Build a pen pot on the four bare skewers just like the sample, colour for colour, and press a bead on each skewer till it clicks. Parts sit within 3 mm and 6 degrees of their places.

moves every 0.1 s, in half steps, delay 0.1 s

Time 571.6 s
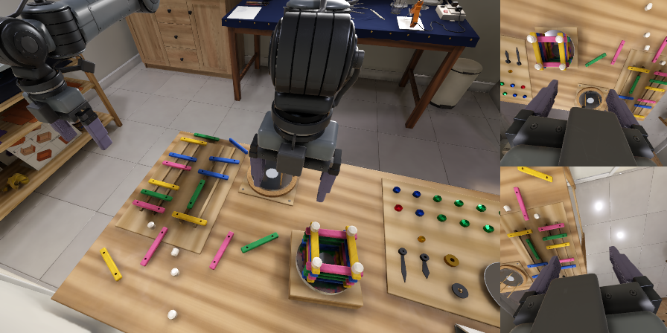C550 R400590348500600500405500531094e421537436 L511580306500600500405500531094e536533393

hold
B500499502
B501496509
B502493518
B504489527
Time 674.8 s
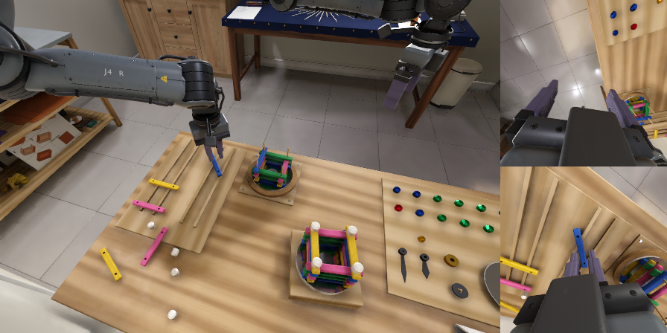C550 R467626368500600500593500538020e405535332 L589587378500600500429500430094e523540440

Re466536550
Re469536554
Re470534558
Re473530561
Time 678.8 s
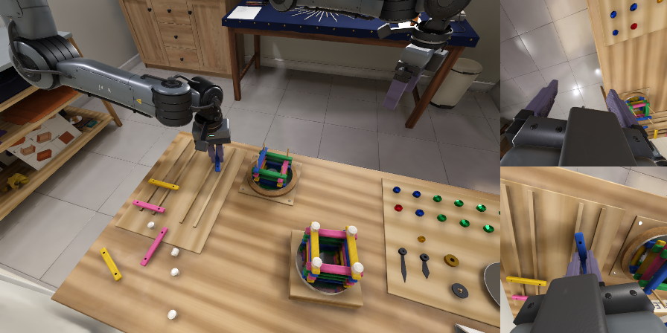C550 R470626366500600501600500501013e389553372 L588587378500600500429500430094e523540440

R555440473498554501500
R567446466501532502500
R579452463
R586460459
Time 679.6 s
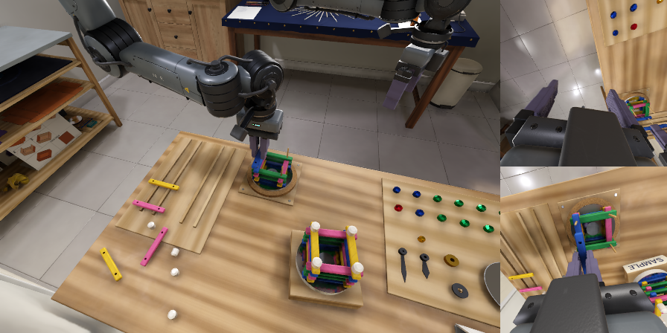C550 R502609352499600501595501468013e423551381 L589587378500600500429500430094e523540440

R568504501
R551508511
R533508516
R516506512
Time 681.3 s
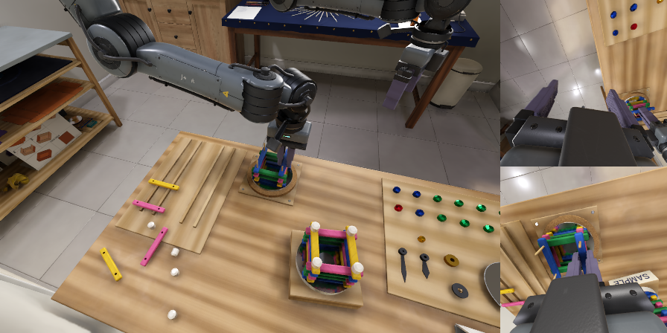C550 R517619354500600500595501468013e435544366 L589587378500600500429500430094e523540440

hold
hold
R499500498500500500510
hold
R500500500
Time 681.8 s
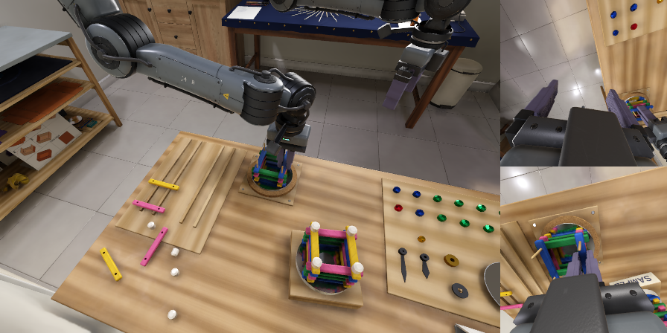C550 R517621354500600500595500468013e435544365 L589587378500600500429500430094e523540440

hold
hold
hold
R500496500
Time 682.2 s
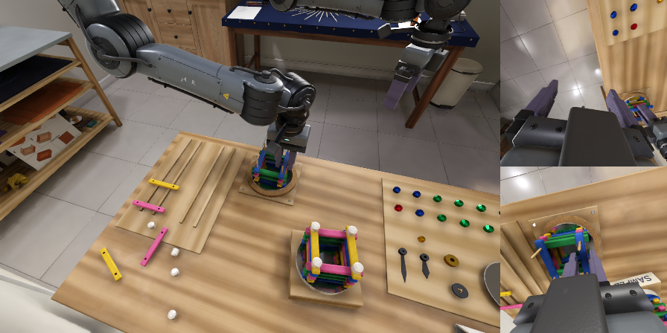C550 R517621354500600500595500468023e435544365 L589587378500600500429500430094e523540440

R500480500
R500464500
R494452493500504500500
R483450484500510500500
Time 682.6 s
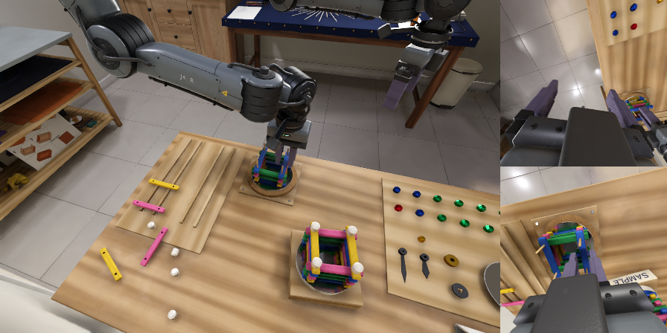C550 R517616354500600500595500468023e435545367 L589587378500600500429500430094e523540440

R458470459500524500500
R435492432498536501500
R421504421499544502500
R416508423501546502500
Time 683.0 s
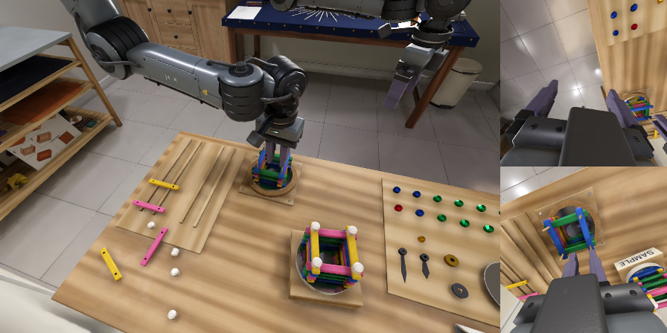C550 R509609345501600500588499452023e429548372 L589587378500600500429500430094e523540440

R413512430500548500500
R408516435500550500500
R403516447500550500500
R400518456498550501500
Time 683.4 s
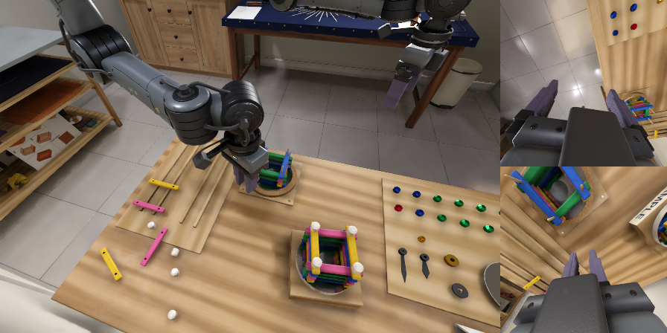C550 R489612329500600500564500424023e417552374 L589587378500600500429500430094e523540440

R395520472498550501500
R395520484500550500500
R392522497500550500500
R390522506500548500500
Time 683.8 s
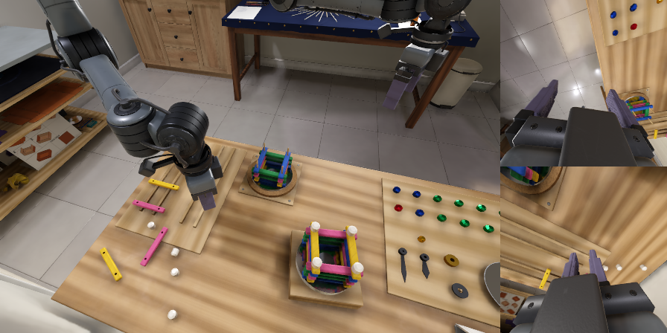C550 R466616322501600500530500405023e404554382 L589587378500600500429500430094e523540440

R391524516501546502500
R393524524501546502500
R396526529500544500500
R403526532500540500500
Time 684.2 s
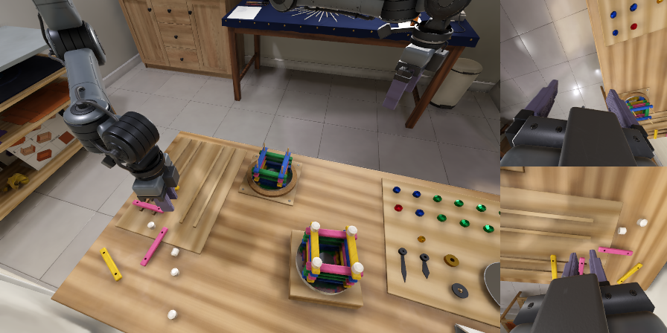C550 R441621325500600500493500400023e392554395 L589587378500600500429500430094e523540440

R428522525498530501500
R457516516498520501500
R479508506
hold
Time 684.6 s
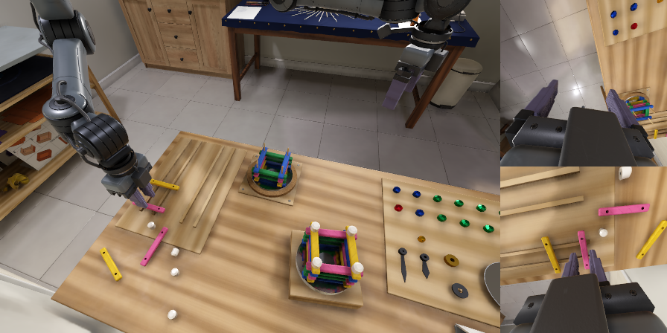C550 R425626330500600499470500405023e383551405 L588587378500600500429500430094e523540440

R500500500
hold
R500502500
R500516500
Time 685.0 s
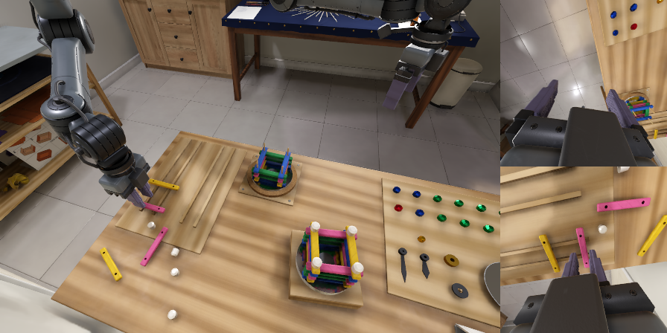C550 R424626331500600499469500405023e383551406 L589587378500600500429500430094e523540440

R500530500
R500536500
R500534500e493502487
R500520500e501502496
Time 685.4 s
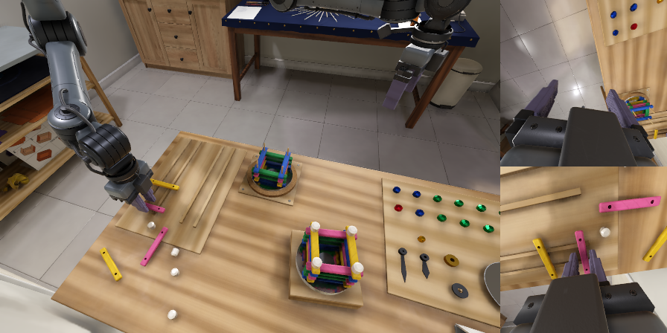C550 R424633331500600500469500405023e379551402 L589587378500600500429500430094e523540440

Re501500498
R500500500500500500500
R500500500500500500487
hold
hold
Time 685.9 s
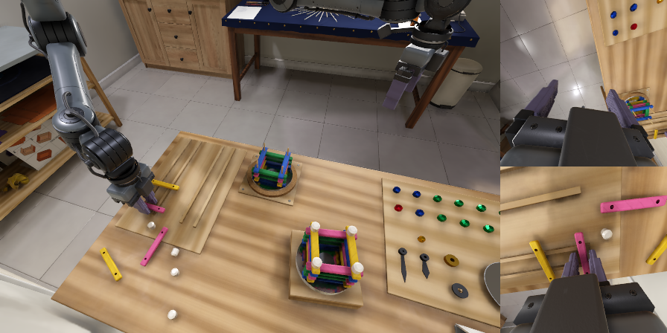C550 R424635331500600500469500405023e379551402 L589587378500600500429500430094e523540440

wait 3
R500500500500500500497
R500500500500500500497
R500500500500500500497
R500500500500500500497
R500500500500500500506
hold
hold
R513488503
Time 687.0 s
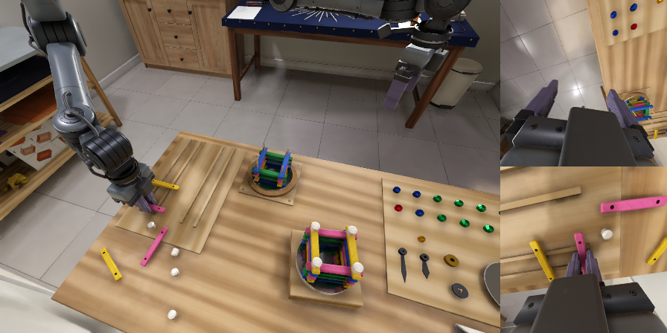C550 R424635331500600500469500405013e379551402 L589587378500600500429500430094e523540440

R533476508
R566466514
R594460519
R607458521
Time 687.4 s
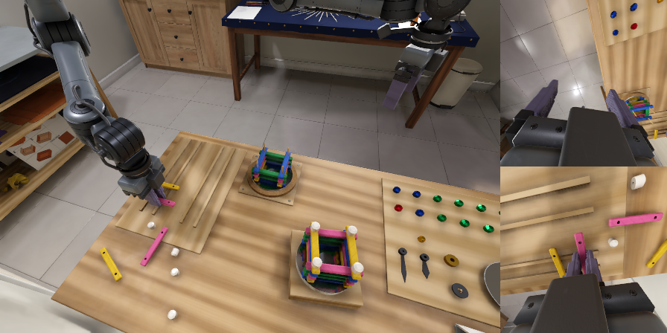C550 R435629333500600500469500405013e381551402 L588587378500600500429500430094e523540440

R609460523
R612460524502502499500
R614462524
R614466524
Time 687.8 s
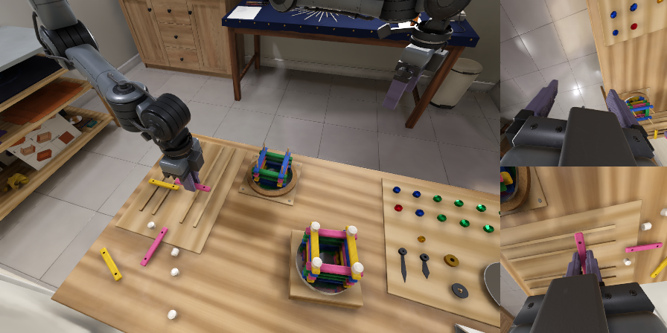C550 R459619338500600500468500405013e389554395 L588587378500600500429500430094e523540440

R614466524500500500500
R614468524
R614470524
R612476524
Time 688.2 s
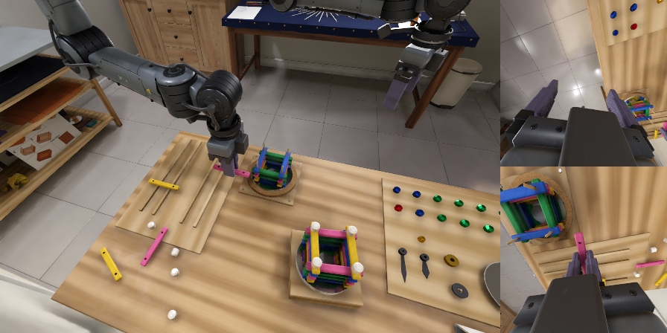C550 R485612343500600500468500405013e403555386 L589587378500600500429500430094e523540440

R608482523
R579494516
R546504511
R518506506
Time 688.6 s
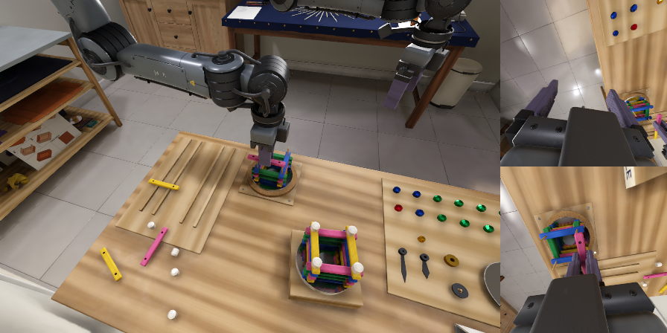C550 R505610348500600500468500405013e420552379 L589586378500600500429500430094e523540440

R504502501
hold
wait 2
R500504500
R500508500
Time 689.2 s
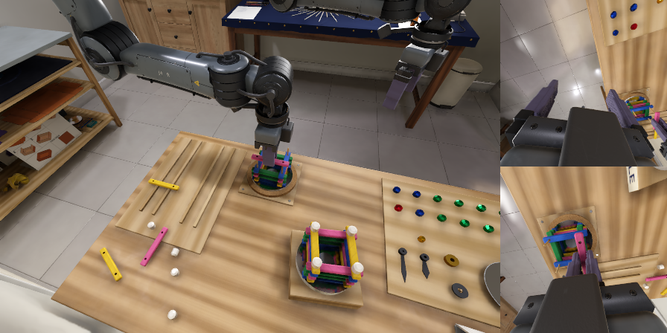C550 R507610348500600500468500405013e422552378 L589587378500600500429500430094e523540440

R500514500
R500520500500502500500
R500522500
R500522500
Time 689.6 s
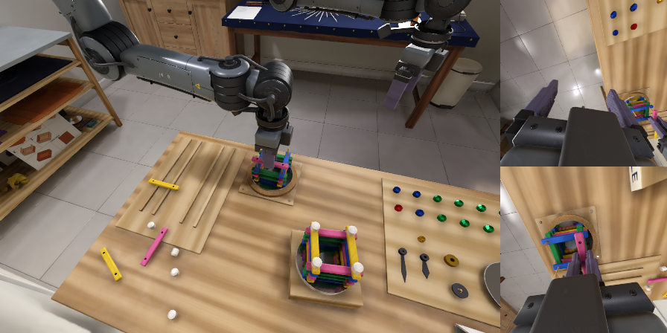C550 R507613348500600500468500405013e422552378 L589587378500600500429500430094e523540440

R500522500
R500522500
hold
R500502500
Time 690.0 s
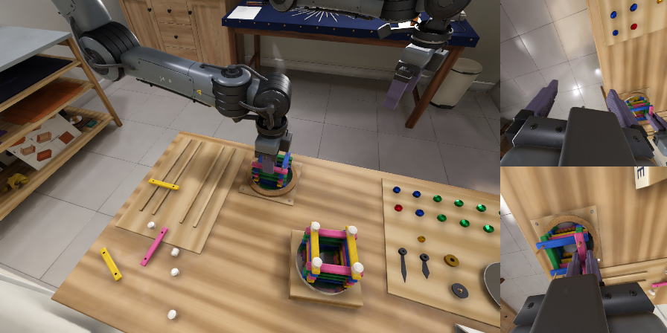C550 R506618348500600500467500405013e422551377 L589587378500600500429500430094e523540440

R500500500
hold
R500500500500500500510
hold
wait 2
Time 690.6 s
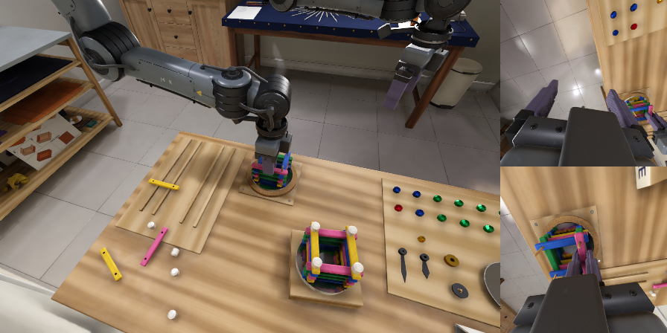C550 R506619348500600500467500405013e422551377 L589587378500600500429500430094e523540440

hold
hold
R500496500
R500480500
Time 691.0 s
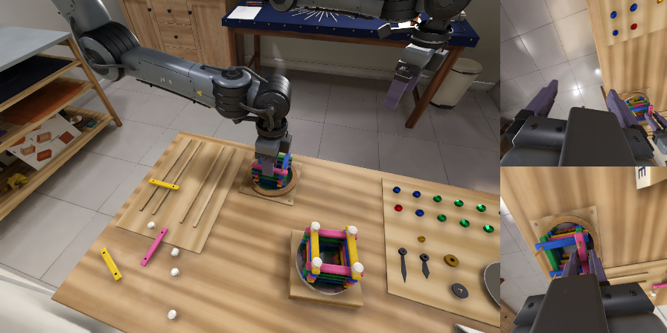C550 R506619348500600500467500405023e422551377 L589587378500600500429500430094e523540440

R498460499
R485446490501510502500
R465442478501522502500
R439452464501538502500
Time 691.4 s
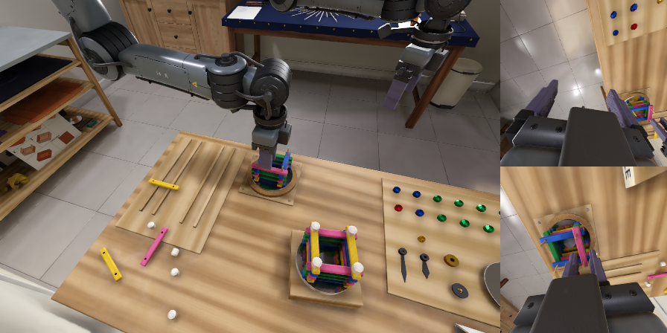C550 R504609347500600500462500407023e421552378 L589586378500600500429500430094e523540440

R417466452501552504500
R409478445503560503500
R409488443503560503500
R409498443503560503500
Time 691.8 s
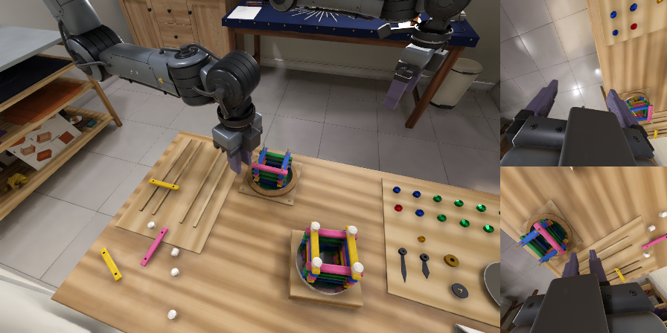C550 R486602336499600502429501429023e412554382 L589587378500600500429500430094e523540440

R409504445501560504500
R409510445503560503500
R409514445503558503500
R412522447502558501500
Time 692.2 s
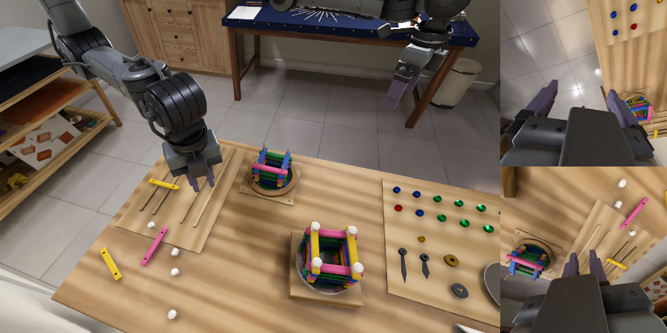C550 R466603323499600506405500469023e404555384 L589587378500600500429500430094e523540440

R411530445502558501500
R413542446502556501500
R420554449502554501500
R428570455502548499500
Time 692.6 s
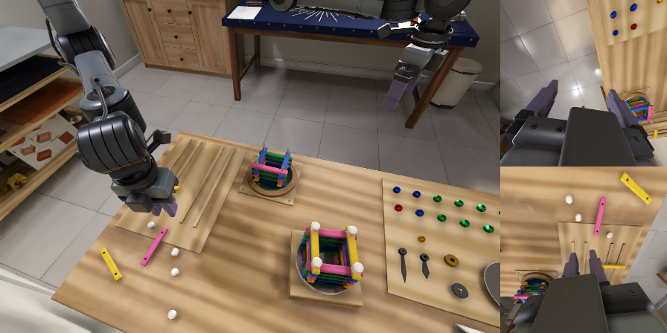C550 R446611311501600508401500513023e402555386 L589587378500600500429500430094e523540440

R440580462500540500500
R463570477500526500500
R485552490500512500500
R497528495
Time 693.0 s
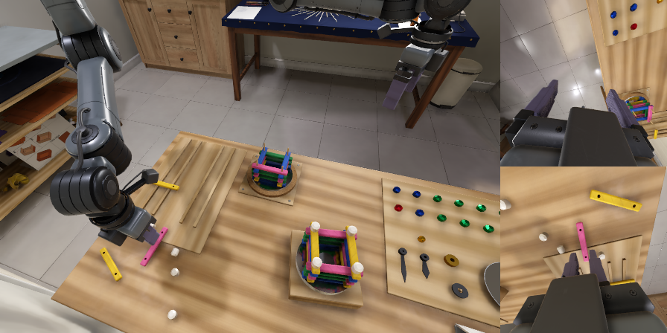C550 R435626305504599509408500538023e407555384 L589587378500600500429500430094e523540440

hold
hold
hold
R500516500
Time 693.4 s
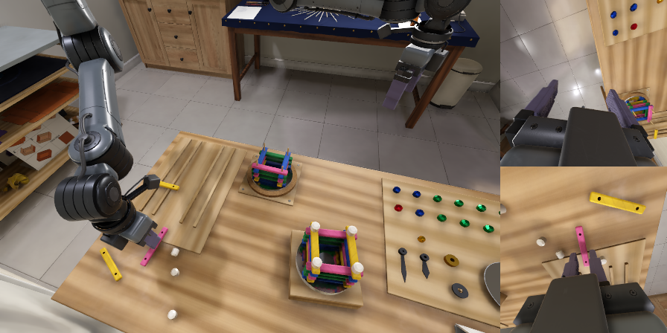C550 R435629304504600509408500538023e408555384 L589587378500600500429500430094e523540440

R500532500498500501500
R501538502
R502534501
R502520499
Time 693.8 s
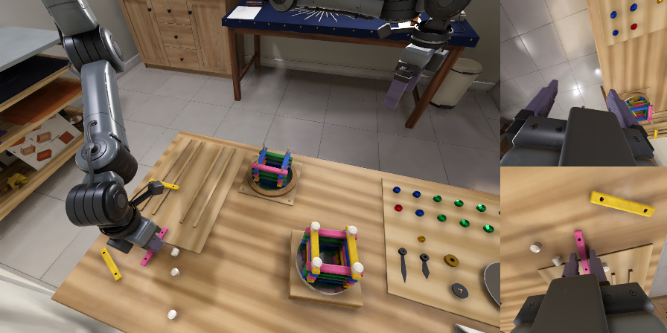C550 R435635304503600508408500538023e409554383 L589587378500600500429500430094e523540440

hold
hold
R500500500500500500487
R500500500
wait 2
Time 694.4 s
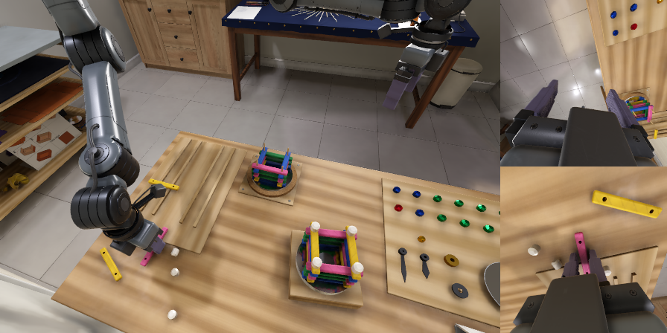C550 R435637304504600508408500538023e409554382 L589587378500600500429500430094e523540440

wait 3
R500500500500500500497
R500500500500500500497
R500500500500500500497
R500500500500500500497
R500500500500500500506
hold
hold
R510486508500494500500
R521468517500486500500
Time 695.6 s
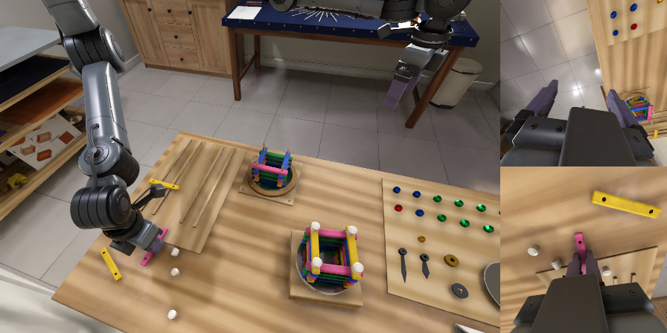C550 R435637304504600508408500538013e409554382 L589587378500600500429500430094e523540440

R540450533498476501500
R557438545498466501500
R570438554498458501500
R575442559498452501500
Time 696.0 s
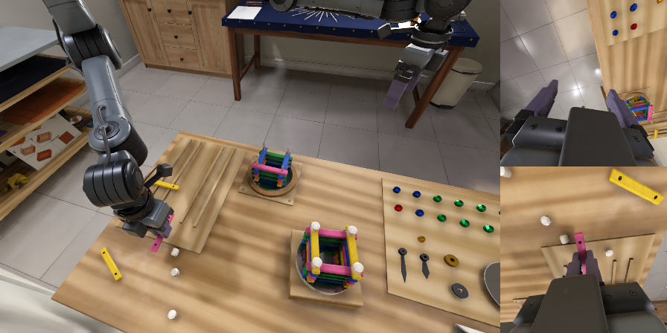C550 R443626311502600507402500521013e405555387 L589587378500600500429500430094e523540440

R578450562500450500500
R581456564500450500500
R583462563498450501500
R583468563498450499500
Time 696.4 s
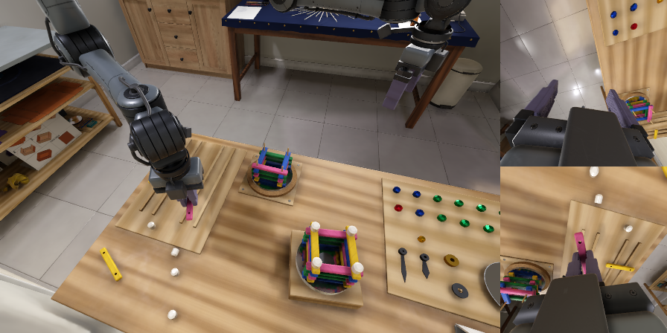C550 R461615325499600506401500484013e400555388 L589587378500600500429500430094e523540440

R585474564499448498500
R586478566499448498500
R585482564498448499500
R586488566499448498500
